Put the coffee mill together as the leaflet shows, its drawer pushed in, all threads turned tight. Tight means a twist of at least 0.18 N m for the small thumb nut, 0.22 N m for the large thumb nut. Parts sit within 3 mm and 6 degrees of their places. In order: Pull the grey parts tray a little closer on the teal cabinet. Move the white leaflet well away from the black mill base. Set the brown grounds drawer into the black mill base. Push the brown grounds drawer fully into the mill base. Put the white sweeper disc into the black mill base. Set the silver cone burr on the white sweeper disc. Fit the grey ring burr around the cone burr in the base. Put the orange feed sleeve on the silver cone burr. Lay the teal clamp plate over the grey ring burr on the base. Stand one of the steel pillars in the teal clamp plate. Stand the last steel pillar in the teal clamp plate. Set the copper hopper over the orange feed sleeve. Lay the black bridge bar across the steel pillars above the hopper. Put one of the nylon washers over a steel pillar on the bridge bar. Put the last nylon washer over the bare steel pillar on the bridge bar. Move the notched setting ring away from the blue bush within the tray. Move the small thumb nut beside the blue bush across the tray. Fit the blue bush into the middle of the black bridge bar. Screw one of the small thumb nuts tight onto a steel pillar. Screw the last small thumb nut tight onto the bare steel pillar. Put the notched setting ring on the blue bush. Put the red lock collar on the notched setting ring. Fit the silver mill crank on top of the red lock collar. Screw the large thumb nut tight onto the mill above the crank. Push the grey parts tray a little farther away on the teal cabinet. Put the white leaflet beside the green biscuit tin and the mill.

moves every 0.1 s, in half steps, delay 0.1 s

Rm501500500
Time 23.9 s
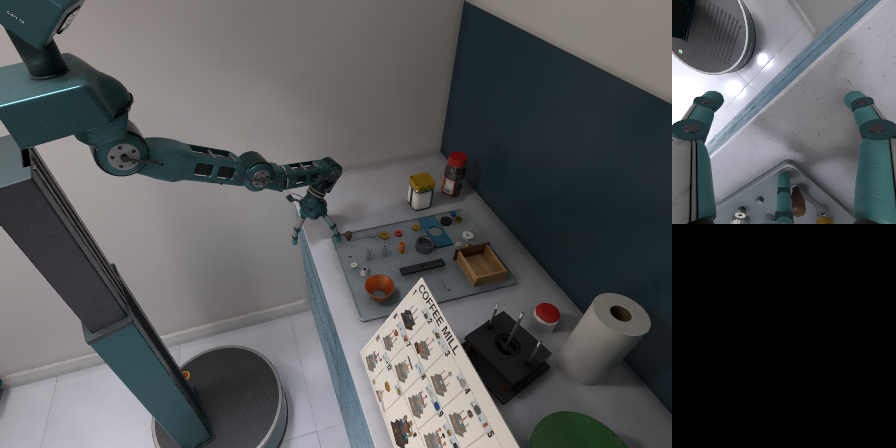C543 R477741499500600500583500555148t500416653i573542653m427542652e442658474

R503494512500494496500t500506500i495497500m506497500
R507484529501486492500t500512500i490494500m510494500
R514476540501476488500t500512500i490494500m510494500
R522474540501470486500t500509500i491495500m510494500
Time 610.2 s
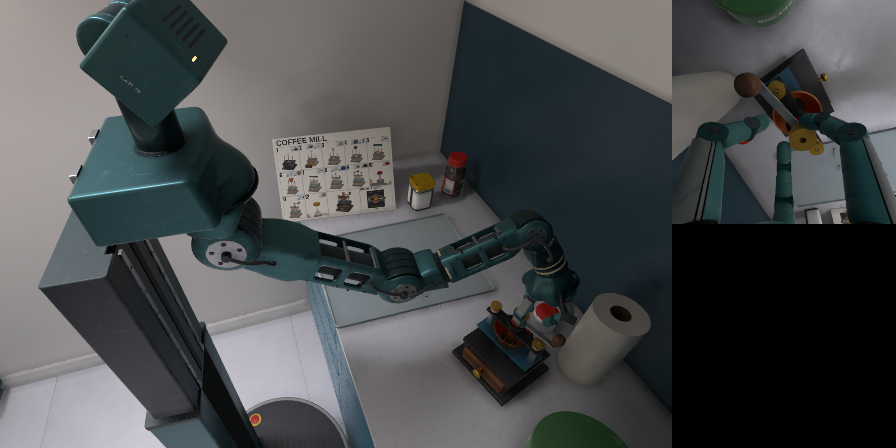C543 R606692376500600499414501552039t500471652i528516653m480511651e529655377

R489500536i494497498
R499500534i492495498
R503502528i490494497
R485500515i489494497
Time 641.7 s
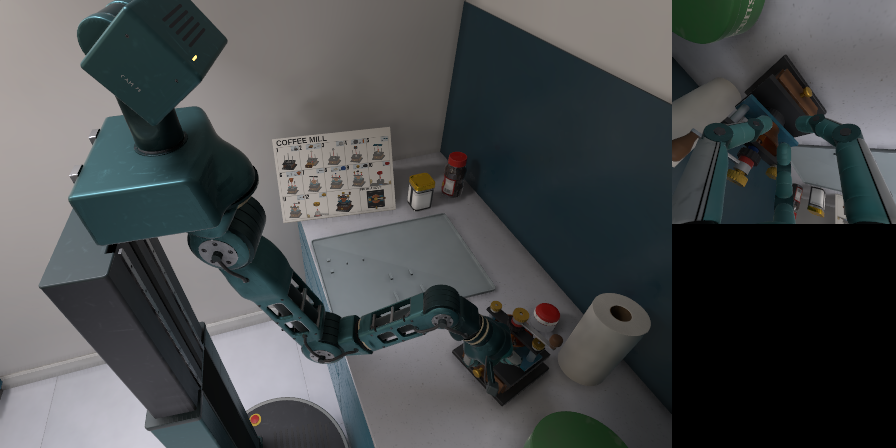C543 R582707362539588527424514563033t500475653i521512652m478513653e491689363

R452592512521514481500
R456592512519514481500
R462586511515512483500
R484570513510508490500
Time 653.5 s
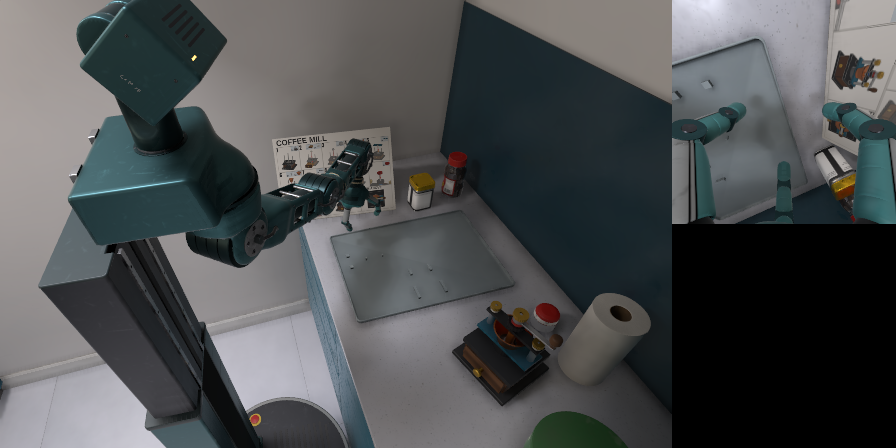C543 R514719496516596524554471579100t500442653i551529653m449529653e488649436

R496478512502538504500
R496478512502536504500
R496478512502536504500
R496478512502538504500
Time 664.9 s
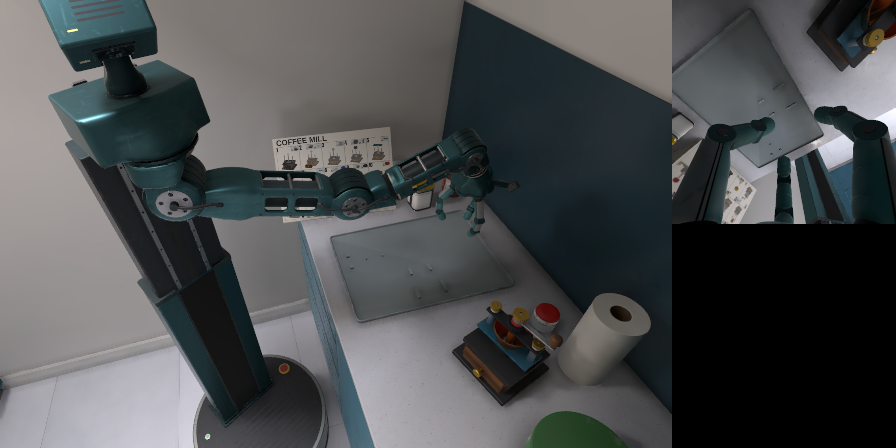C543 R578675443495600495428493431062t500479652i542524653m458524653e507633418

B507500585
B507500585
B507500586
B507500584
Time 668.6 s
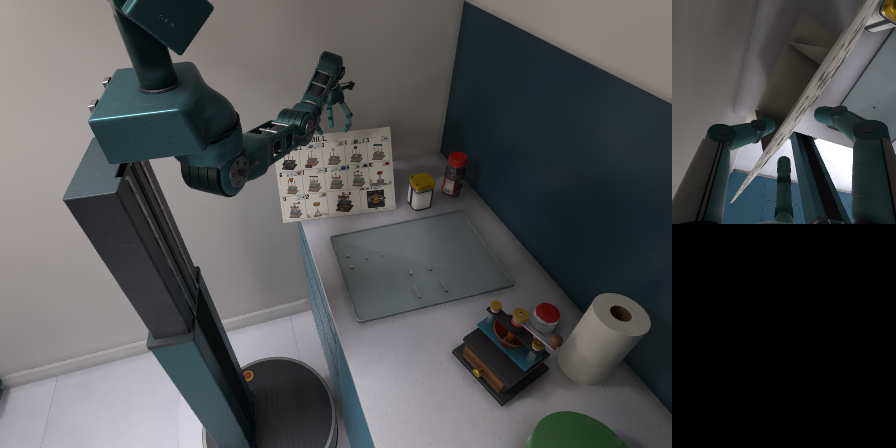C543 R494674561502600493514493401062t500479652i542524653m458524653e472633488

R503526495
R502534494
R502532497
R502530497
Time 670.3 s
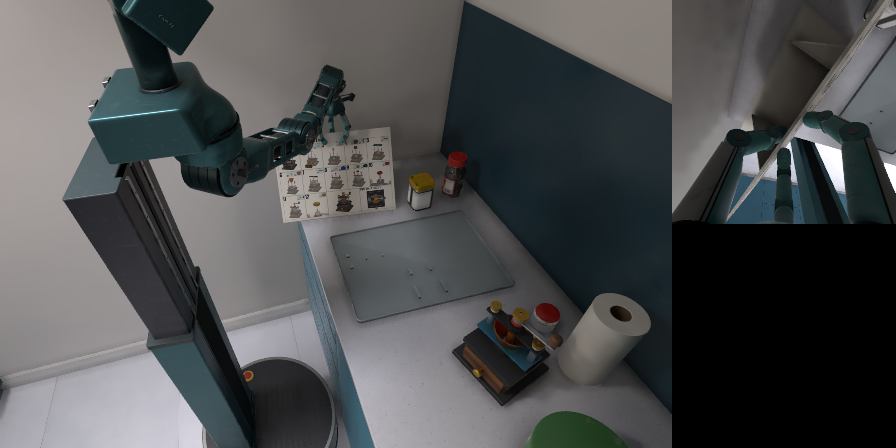C543 R494684559502600493514493401031t500496650i529517654m470517654e472639486

Rt500512494i492495499m508495499
Ri494496499m506496498
Ri495496499m505496498
R502504501502500501500i496496499m505496499
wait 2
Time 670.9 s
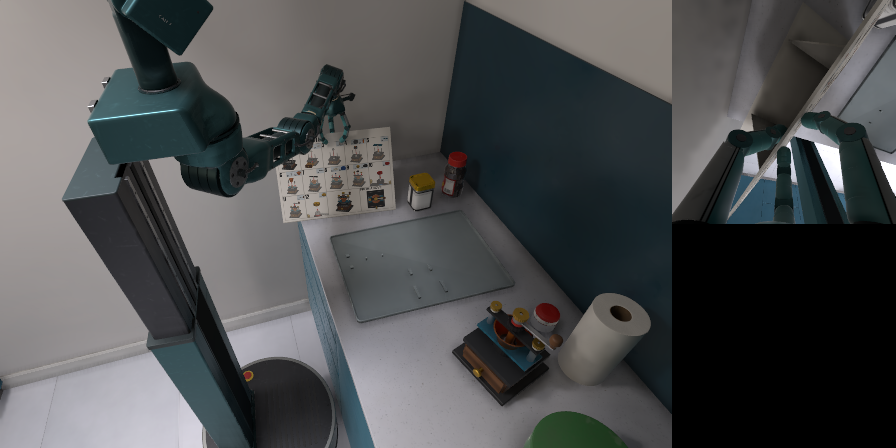C543 R494684559502600493514492401029t500496651i528516655m472516655e472639487

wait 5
Rt500507494i488493496m512493496
hold
Rt500508494
Ri491495497m509495497
Ri494496498m506496498
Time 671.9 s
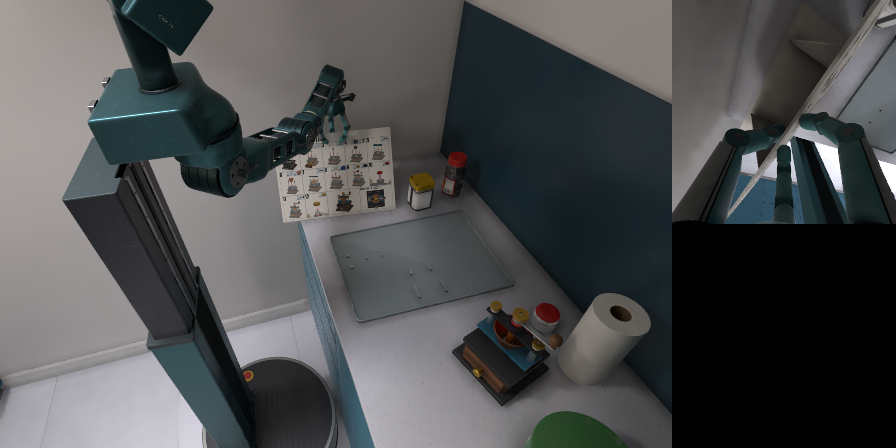C543 R495684559501600493514492401026t500494650i525515654m475515654e472639486

R501502503m505496498
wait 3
R502498494500500500500
R501494484
R504490473497500501500
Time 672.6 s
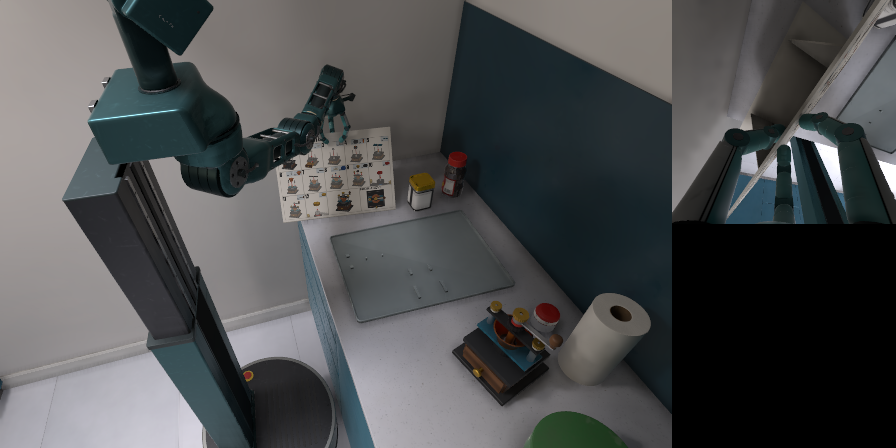C543 R495684559502600492514492401026t500494650i525515654m475515654e472640486

R506486463
R508480454496500499500t500508495i493496498m507496498
R509478445494500501500i492495497m507495497
R508480442494500501500t500507495i492495497m507495497
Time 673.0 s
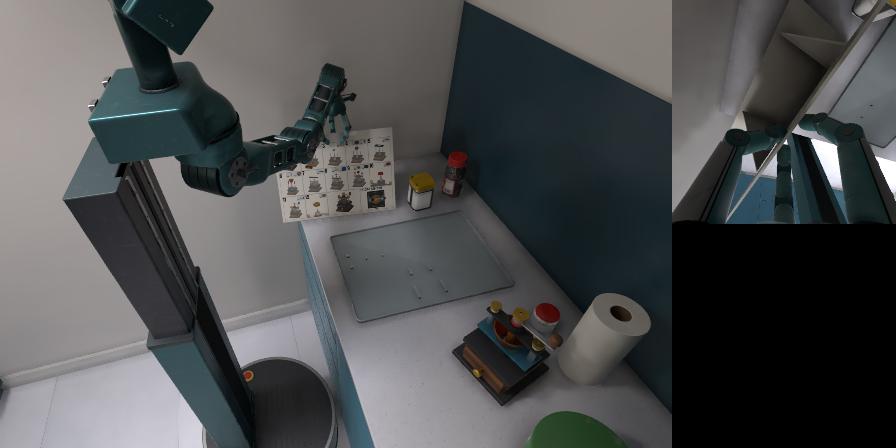C543 R496680552502599490514490401023t500496649i524514653m476514653e473645483

R508482442493500500500i494495498m506496498
R509476445494500498500t500507495i495496498m504496498
R505466455494500498500t500507495i497496499m503496499
R499452477
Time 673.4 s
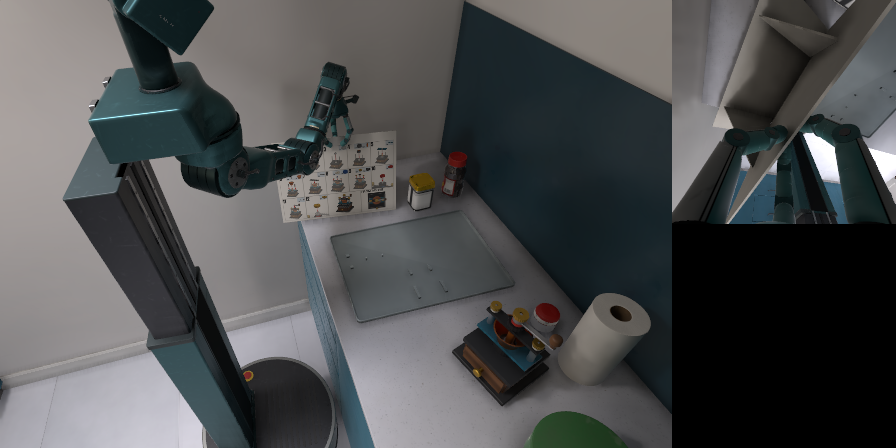C543 R497676539502599486514486402018t500496648i521512652m479512652e474652479

R497436498
R492434509
R488440514
R487448515
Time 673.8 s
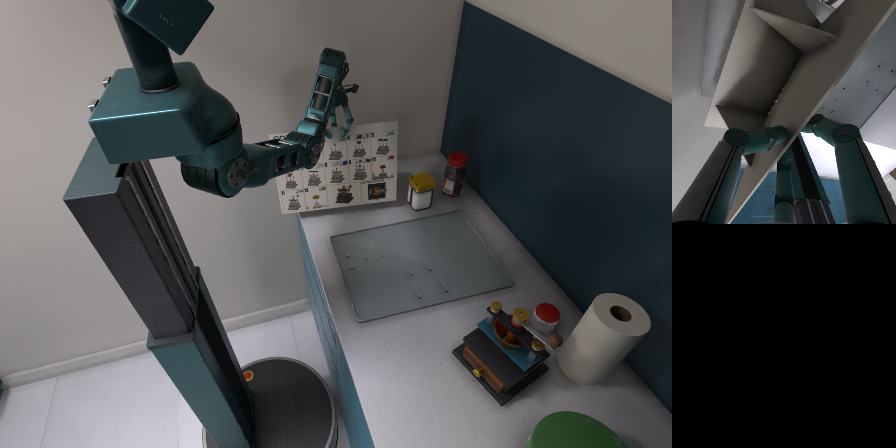C543 R497664537503599485514484402017t500496648i521512653m480512652e475646482

R488456514
R490468510
R494478505
R498488503
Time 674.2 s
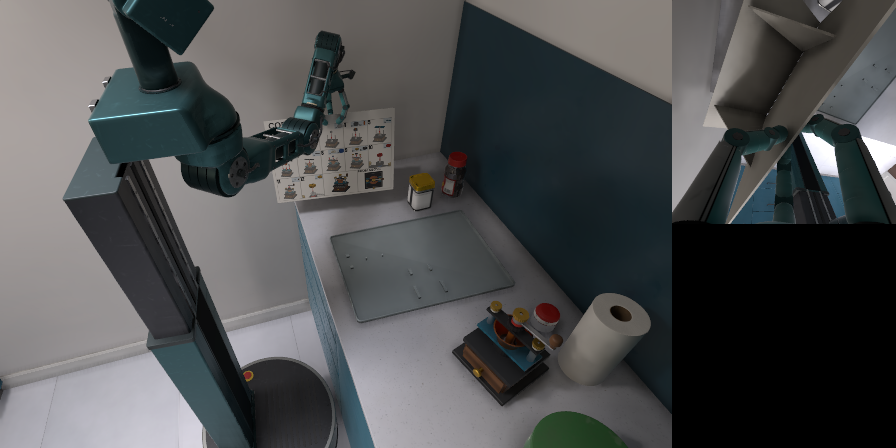C543 R494655540503599484514484402017t500496648i521512653m480512652e475638486

hold
hold
hold
B498500497
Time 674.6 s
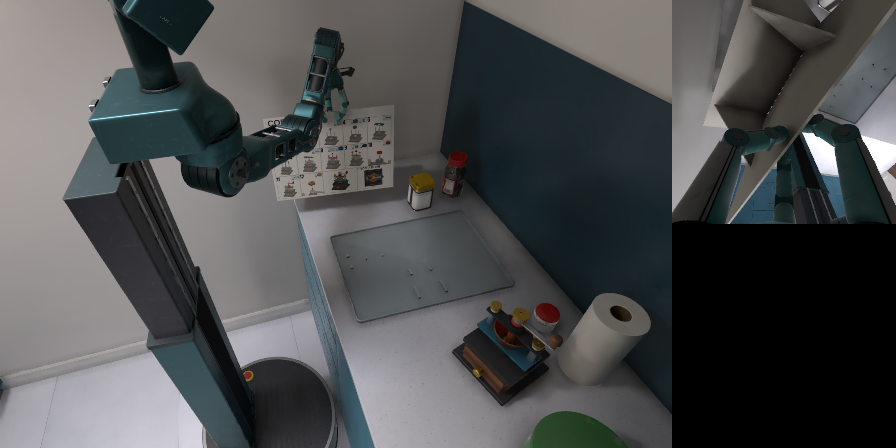C543 R494654541503599484514484402017t500496648i521512653m480512652e475637486

B492500490
R497496498 B483500478
R495494497 B473501465
R493494496 B465502453
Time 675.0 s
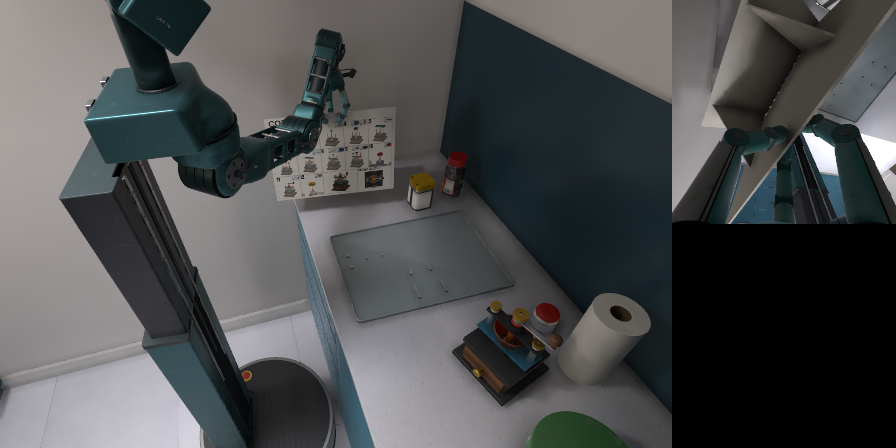C543 R495654538502599484511484402017t500496648i521512653m480512652e473637484

R494494494 B458502444
B451503438
B446503432
R498498499 B442504426
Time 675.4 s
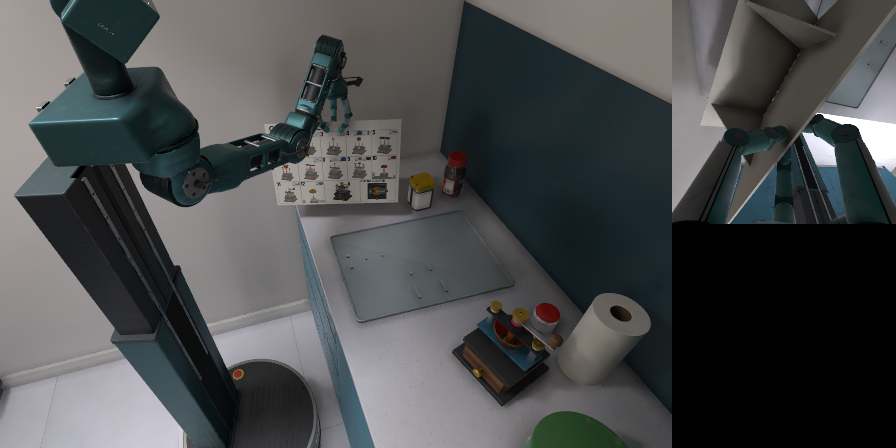C543 R497654522500599484495484401017t500496648i520512653m480512652e467637473

B441505423
B439505422
B439505425
B441504427
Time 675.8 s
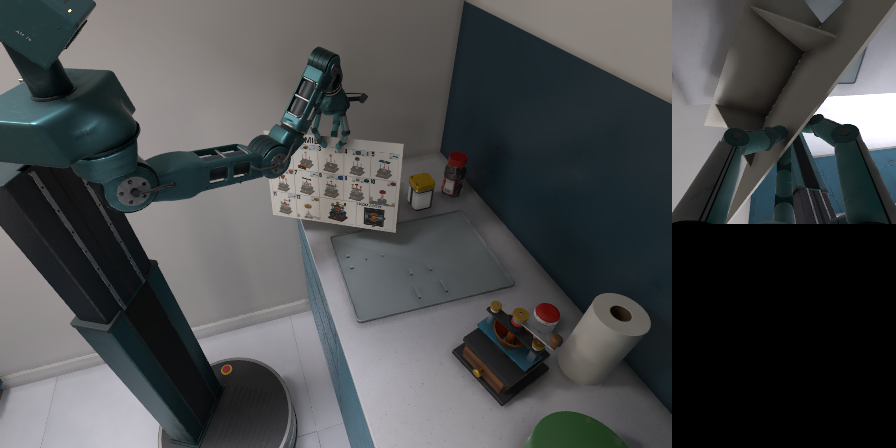C543 R495654499496599485472484405017t500496648i520512653m480512652e455637458

B445504431
B449504435
B455503443
R504500500 B462503454
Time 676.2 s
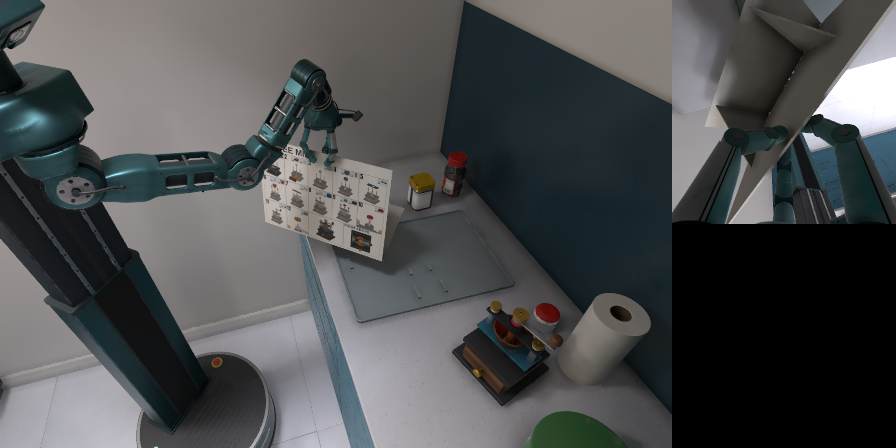C543 R489654479493599486452484413017t500496648i520512653m480512652e441637447

B469502463
R504500502 B478501474
R502500502 B487501486
R502500502 B497501493
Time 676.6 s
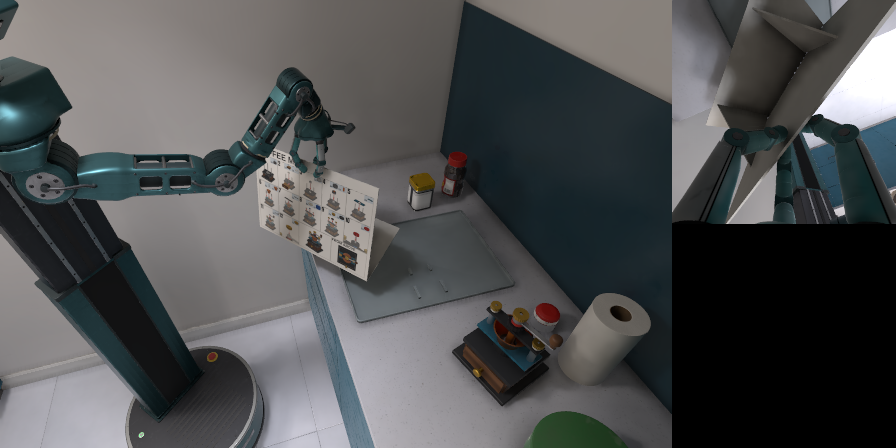C543 R483654469491599487442484420017t500496648i520512653m480512652e432637443

B507501491
B519501480
R507500493 B530500465
R508500488 B541499452
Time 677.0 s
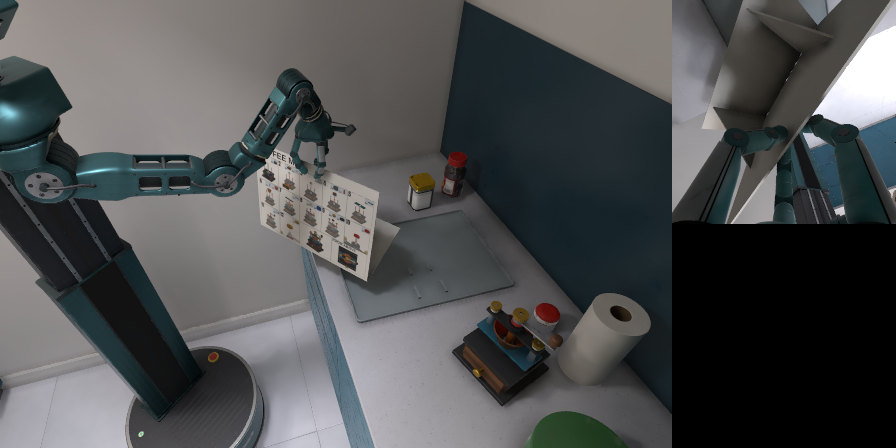C543 R485654466491599487441484421017t500496648i520512653m480512652e434637440

B549498444
B556497438
R502498493 B562496434
B565496431
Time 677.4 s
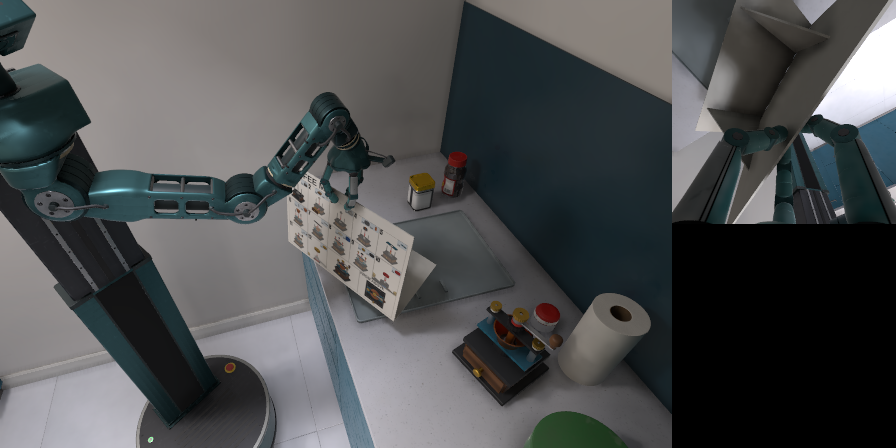C543 R507654430489599488430484431017t500496648i520511652m480512652e452637413

B565495431
B564495432
R495496498 B562496438
B556496444
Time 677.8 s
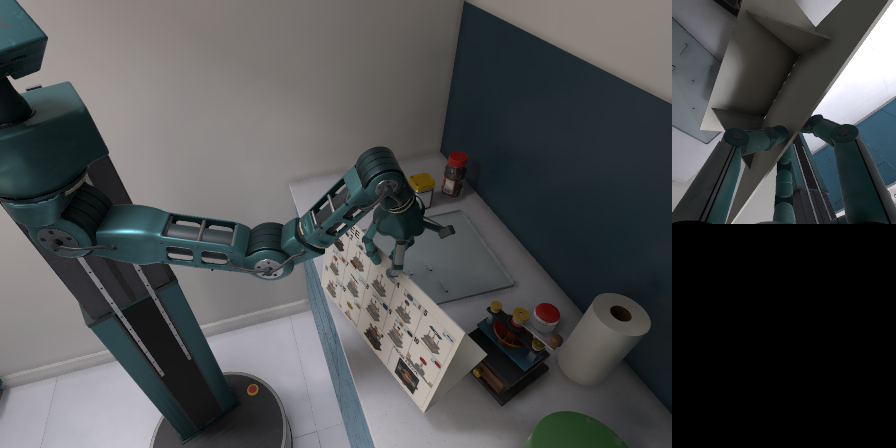C543 R528654378487599491417484447017t500496648i520511652m480512652e470637373

B549497450
B540497461
B529498473
R495494509 B517499485
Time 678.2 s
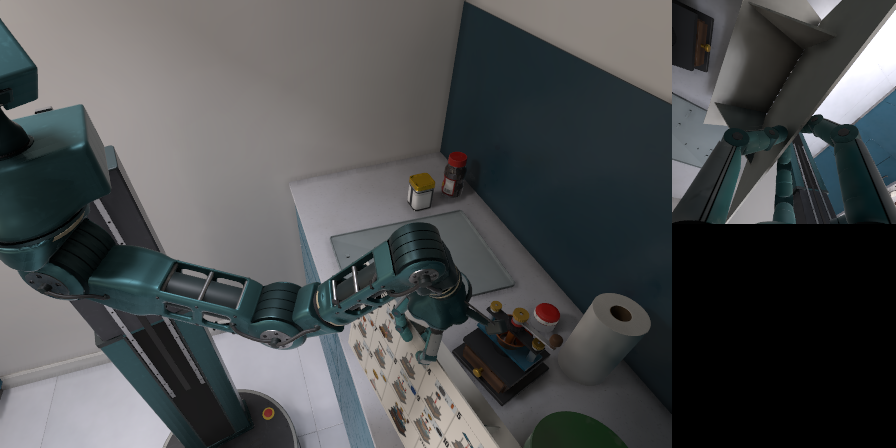C543 R536654335485599494410484460016t500496648i520511652m480511652e478637340

R496494514 B507499496
hold
hold
hold
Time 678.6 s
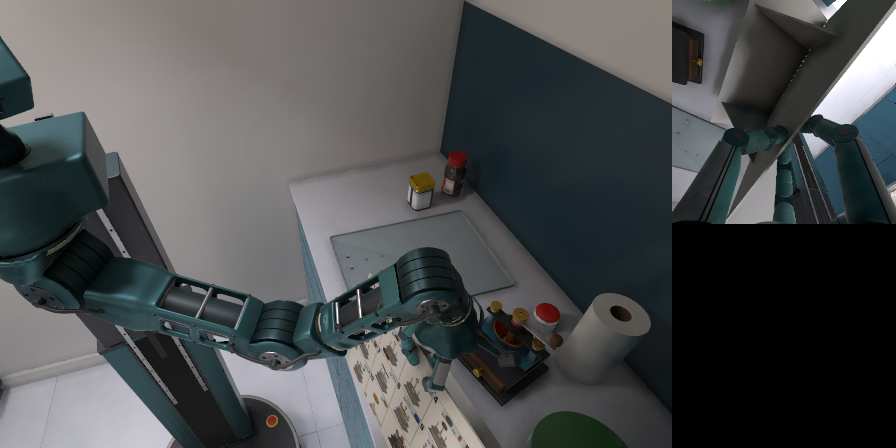C543 R537654328485599494409484462016t500496648i520511652m480511652e479637334

hold
hold
hold
hold
